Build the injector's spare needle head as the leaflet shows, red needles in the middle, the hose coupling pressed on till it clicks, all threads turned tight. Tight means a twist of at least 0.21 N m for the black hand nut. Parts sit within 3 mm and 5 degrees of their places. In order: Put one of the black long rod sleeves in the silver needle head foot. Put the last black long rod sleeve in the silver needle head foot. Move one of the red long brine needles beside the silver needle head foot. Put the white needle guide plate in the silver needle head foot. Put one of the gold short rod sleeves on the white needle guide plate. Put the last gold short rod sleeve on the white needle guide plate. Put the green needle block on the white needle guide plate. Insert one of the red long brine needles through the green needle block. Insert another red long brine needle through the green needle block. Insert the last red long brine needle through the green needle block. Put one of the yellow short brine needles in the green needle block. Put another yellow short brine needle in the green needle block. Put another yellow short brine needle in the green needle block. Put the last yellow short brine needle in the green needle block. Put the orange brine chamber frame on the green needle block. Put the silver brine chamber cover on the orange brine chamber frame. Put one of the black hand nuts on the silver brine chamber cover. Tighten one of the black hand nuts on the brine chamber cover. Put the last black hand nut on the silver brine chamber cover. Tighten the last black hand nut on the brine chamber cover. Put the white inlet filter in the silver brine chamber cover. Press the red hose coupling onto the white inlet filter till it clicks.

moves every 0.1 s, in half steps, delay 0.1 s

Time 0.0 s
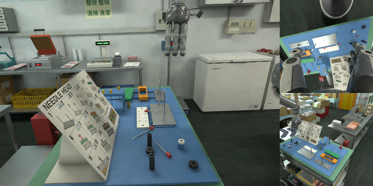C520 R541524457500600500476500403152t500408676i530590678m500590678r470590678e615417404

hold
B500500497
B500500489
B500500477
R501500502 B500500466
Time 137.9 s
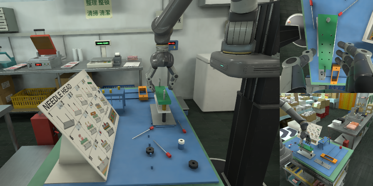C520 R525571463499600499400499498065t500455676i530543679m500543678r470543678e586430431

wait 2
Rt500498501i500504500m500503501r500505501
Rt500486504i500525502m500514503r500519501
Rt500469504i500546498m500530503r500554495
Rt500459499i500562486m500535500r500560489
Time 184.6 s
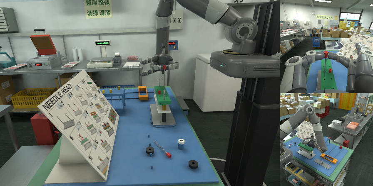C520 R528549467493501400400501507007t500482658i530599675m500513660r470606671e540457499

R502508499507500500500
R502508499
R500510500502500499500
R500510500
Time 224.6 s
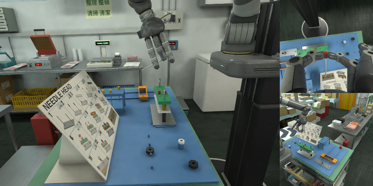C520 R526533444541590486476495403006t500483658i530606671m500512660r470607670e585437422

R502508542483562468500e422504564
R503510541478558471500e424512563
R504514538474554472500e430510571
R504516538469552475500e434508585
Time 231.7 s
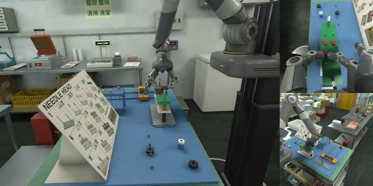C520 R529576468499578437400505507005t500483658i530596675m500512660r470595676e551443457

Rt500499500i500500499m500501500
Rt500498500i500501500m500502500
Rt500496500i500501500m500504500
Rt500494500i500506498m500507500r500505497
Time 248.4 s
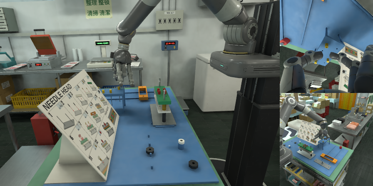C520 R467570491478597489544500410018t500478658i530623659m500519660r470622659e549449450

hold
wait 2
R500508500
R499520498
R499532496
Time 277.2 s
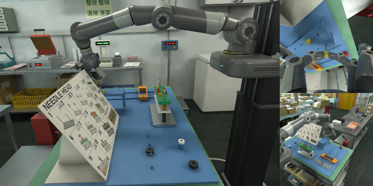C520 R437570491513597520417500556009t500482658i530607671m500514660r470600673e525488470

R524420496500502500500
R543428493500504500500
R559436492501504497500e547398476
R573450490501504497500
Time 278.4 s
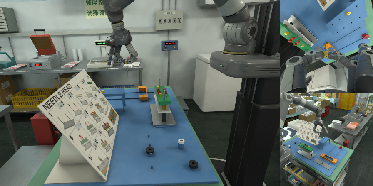C520 R484544483515597519423499563009t500482658i530607671m500514660r470600673e562434454

R625506481499506498500e586446510
R618512481499506498500
R604524483501506497500
R585532487501506497500
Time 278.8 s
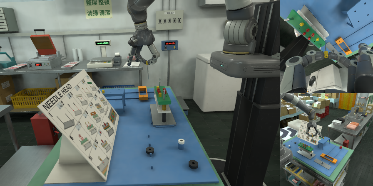C520 R512545479515597517425500567009t500482658i530607671m500514660r470600673e582422456

R564536488e525494491
R546534493501502497500e511504473
R528526496e502506474
R515518497500502500500e499504484
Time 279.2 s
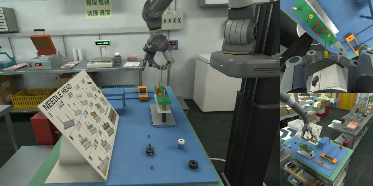C520 R527552477516597517427500569009t500482658i530607671m500514660r470600673e589420455

hold
hold
hold
R500500500
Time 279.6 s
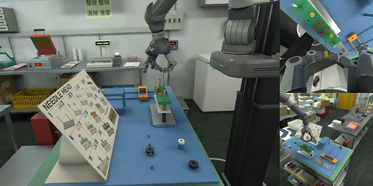C520 R529555476517597517428500570009t500482658i530607671m500514660r470600673e589420453

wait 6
R500502500
R500504500503500501500e502504484
R502506499505500504500e505506475
R502508499506500506500e508506476
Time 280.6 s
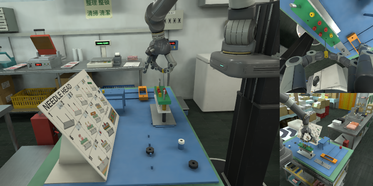C520 R529555476516597518428499569009t500482658i530607671m500514660r470600673e588421451

R503510501508500504500e503506476
R501510502507500503500e502508477
R500510500e500508478
R500510500501500502500e497508481
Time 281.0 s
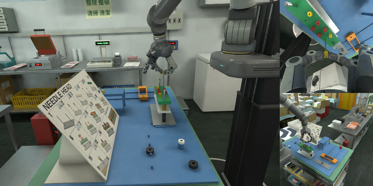C520 R529558476513596523428494569009t500482658i530607671m500514660r470600673e589422446

R500508500e496508483
R500510500e496508483
R500510500e495510482
R500508500e496510483
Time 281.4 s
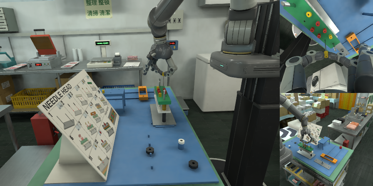C520 R529560476513596523428493569009t500482658i530607671m500514660r470600673e589424442

R501508502e496508483
R500506500e496508486
hold
hold
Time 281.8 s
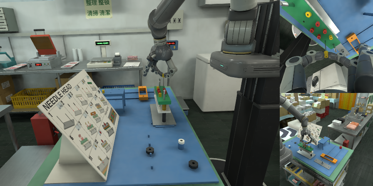C520 R529561476513596523428493569009t500482658i530607671m500514660r470600673e588426438

hold
R501510502
R501522502t500502499m500494497e486516478
R500540500e474530465
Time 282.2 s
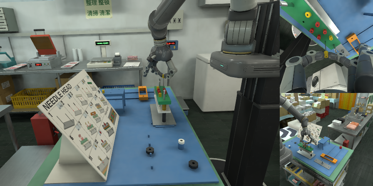C520 R529563477513596523428493569009t500482658i530607671m500514660r470600673e587426438

R499554498e466534470
R500556500e463530481
R501550502e466524489
R501536502e475516495
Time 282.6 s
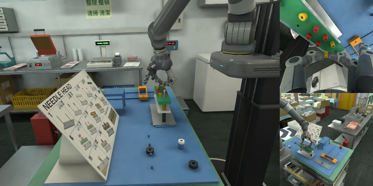C520 R529574476513596523428493569009t500482658i530607671m500514660r470600673e580433432

R500522500e486510497
R500508500498500501500e494504499
hold
hold
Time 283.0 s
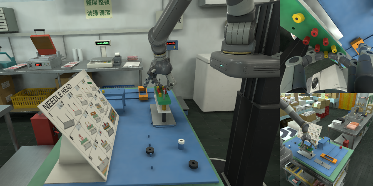C520 R529578477513597523428493569009t500482658i530607671m500514660r470600673e576436430

hold
Rt500501500m500497499
Rt500501500m500499500
R501500502t500498500m500501500
Rt500497500m500503500
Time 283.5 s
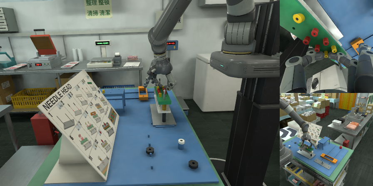C520 R529578476513597523428493569010t500482658i530607671m500515661r470600673e576436431

Rt500496499m500504499
R500500500t500497500
Ri500503498m500503500r500505498
Ri500510493r500513493
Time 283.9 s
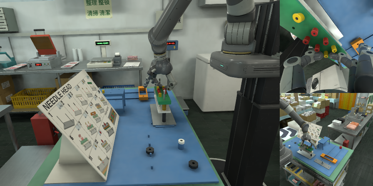C520 R529578477513597523428493569017t500478658i530607671m500518660r470600673e576436431

Ri500511492r500515490
Ri500510492r500514490
Ri500507494
Rt500501500
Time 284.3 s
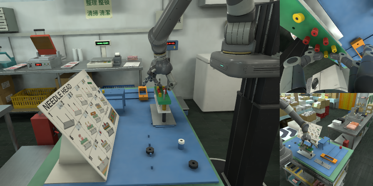C520 R529578477513597523428493569019t500478658i530618663m500520660r470617663e576436431

R500496500r500502499
R500488500
R500476500i500502499r500502498
R500462500500502500500i500502498r500503497
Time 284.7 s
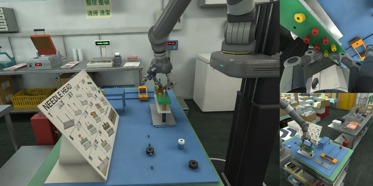C520 R529576476513597523428493569018t500478658i530621660m500520660r470620661e577435431

R496456501500506500500i500502498r500504497
R484460501501516497500i500502498
R469472501501532497500r500501499
R455486501501546494500
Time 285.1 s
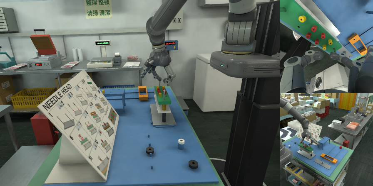C520 R527568476515597521435493576018t500478658i530624657m500520660r470625657e581432433

R445496503501558494500r500501499
R437502503501564494500r500505496
R435504503498566494500r500505496
R435504503498568494500r500502498
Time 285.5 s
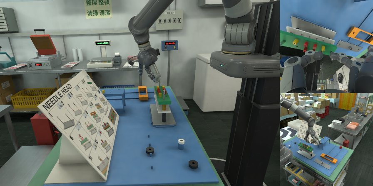C520 R515567477527596513474494596018t500478658i530624657m500520660r470624658e569440431

R437504503498568497500
R438504505498568497500
R437504503495568496500r500502498
R436504505495570496500
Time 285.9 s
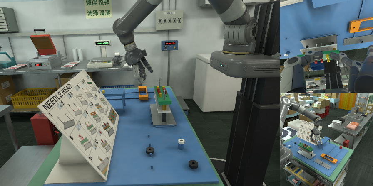C520 R501567477533594496526495596018t500478658i530624657m500520660r470622659e554450438

R438504505496570498500
R440502504494568499500r500503497
R439502502493568500500
R440504504493568500500
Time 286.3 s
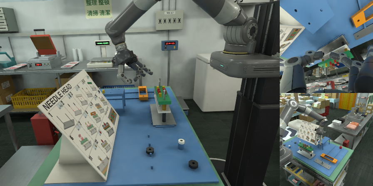C520 R487568477528593477571496571018t500478658i530624657m500520660r470622659e544456449

R440504504493570500500
R441502501494568502500
R441502501494568502500e492506517
R441504501494570502500
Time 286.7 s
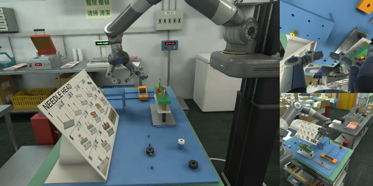C520 R473569477513592462597497526018t500478658i530624657m500520660r470622659e539458457

R441504501495570503500
R441504501496568505500
R443502502496568505500
R444502499496566505500
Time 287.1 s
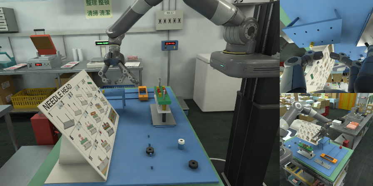C520 R460570477490590458596498474018t500478658i530624657m500520660r470622659e538459459

R448502498498560504500
R458502499498550504500
R470502498501538504500
R480500499501524504500
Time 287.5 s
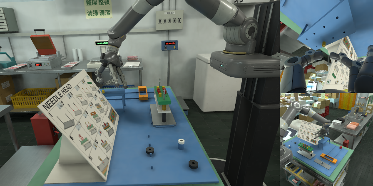C520 R449570477471589464577499436018t500478658i530624657m500520660r470622659e539459456

R490500499499512503500
hold
hold
hold
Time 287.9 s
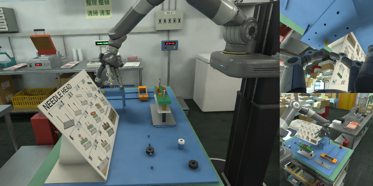C520 R447570477467588466572500430018t500478658i530624657m500520660r470622659e540459454

hold
hold
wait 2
R500508500
R500518500
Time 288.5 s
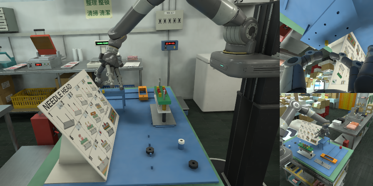C520 R447570477467588466572500430018t500478658i530624657m500520660r470622659e540458454

R501530497
R501538497502500499500
R502536499
R500530500e491520494
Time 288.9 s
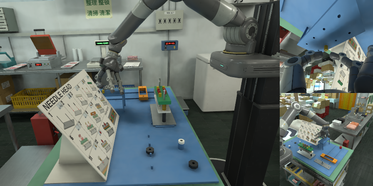C520 R447577477468589467572500430018t500478658i530624657m500520660r470622659e538462454

R501520502e494516494
R500512500
hold
hold
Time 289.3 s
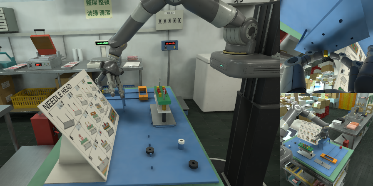C520 R447581477468589467572500430018t500478658i530624657m500520660r470622659e537465453

hold
Rt500505500m500495500r500503497
hold
Rm500495500
Rt500504500m500495500r500503497
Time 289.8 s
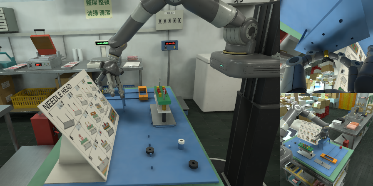C520 R447581477468589467572500430011t500482658i530624657m500516660r470622660e537465453

Rt500500499i500499501m500497498r500502498
Rt500501498i500494505m500495497r500499501
Ri500493506r500496504
Rt500503499i500492506m500495498r500494505
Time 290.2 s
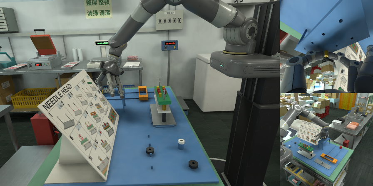C520 R447581477468589467572500430009t500482658i530621660m500515660r470620661e537465453

Rt500503499i500492506r500494505
Ri500492506r500494504
Ri500492505
Ri500492505r500497502
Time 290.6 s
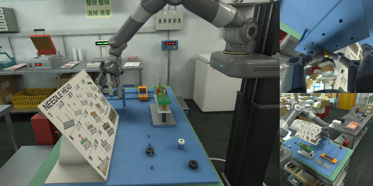C520 R447581477468589467572500430009t500482658i530612667m500514660r470612667e537465453

R500496500i500492505r500494503
R500482500i500493504r500494504
R501462502
R501446502i500497502r500495503
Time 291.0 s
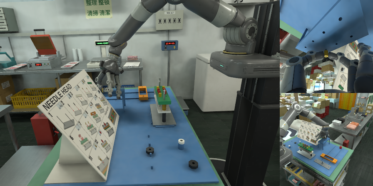C520 R447579477468589467572500430009t500482658i530602673m500514660r470606671e537464453

R500432500r500498501
R503426498500498500500
R505422497500496500500r500499500
R520422494500484500500
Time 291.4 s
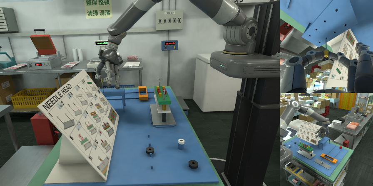C520 R447564477467588467572500431009t500482658i530600674m500514660r470603672e542456453

R539420490500468500500r500498501
R563428482499456498500
R581442474499448498500e536456507
R594462468499444498500
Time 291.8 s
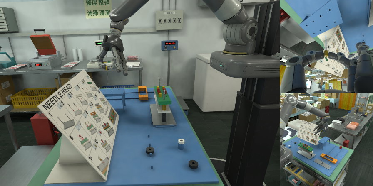C520 R458547474477588460587501451009t500482658i530600674m500514660r470601673e550446455

R605482463499444498500
R613494463499442498500
R617498463499442498500
R616500461501444497500
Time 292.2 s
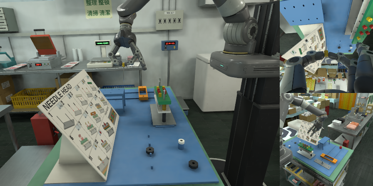C520 R482543466495588454600501492009t500482658i530600674m500514660r470601674e559436455

R618500460501442497500
R616504461501442497500e547474483
R614510462501444497500e543480481
R605520463499446496500
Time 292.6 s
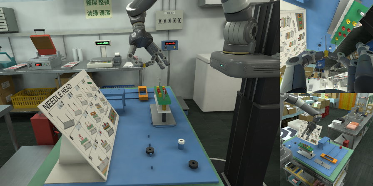C520 R507544458514589456594501533009t500482658i530600674m500514660r470601674e571429452

R591528468501448497500
R573534475501456497500
R554538480501466497500
R536534485499476498500
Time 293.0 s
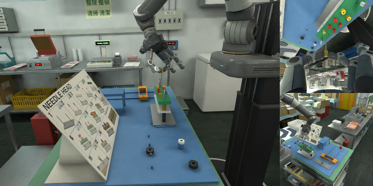C520 R526550451529589464577500564009t500482658i530600674m500514660r470601674e577426449

R522524493500484500500
R511512498500490500500
R506504498
hold
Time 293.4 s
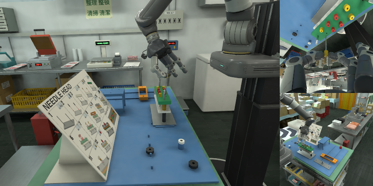C520 R530555450533588467570500572009t500482658i530600674m500514660r470601674e576428446

R500500500
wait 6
R500502500
R500502500502500499500
R500504500
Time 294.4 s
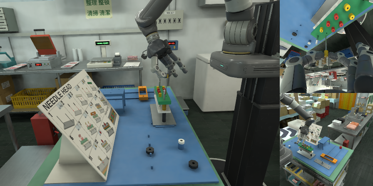C520 R530555450533588467570500572009t500482658i530600674m500514660r470601674e576428446

R499508498502500496500
R499510498504500495500
R499510498
R500510500503500498500
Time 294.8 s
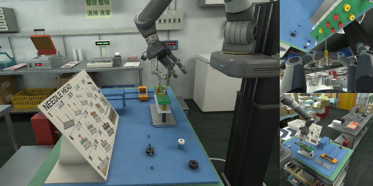C520 R530556450536588469570497572009t500482658i530600674m500514660r470601674e575429445

R501510502
R500508500
R500508500
R501510502
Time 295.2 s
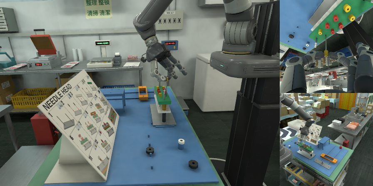C520 R530558450537588470570495572009t500482658i530600674m500514660r470601674e573431443

R500510500
R500508500
R500508500
hold
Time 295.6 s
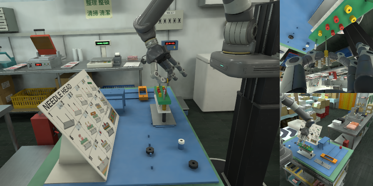C520 R530560450536588470570495572009t500482658i530600674m500514660r470601674e572432443

R500502500
hold
hold
R500508500
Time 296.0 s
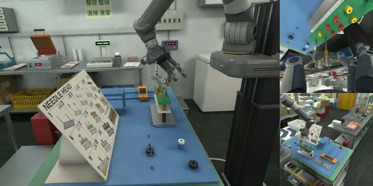C520 R530561450536588470570495572009t500482658i530600674m500514660r470601674e571432443

R500520500
R500536500
R500550500498500501500
R501554502e466534482
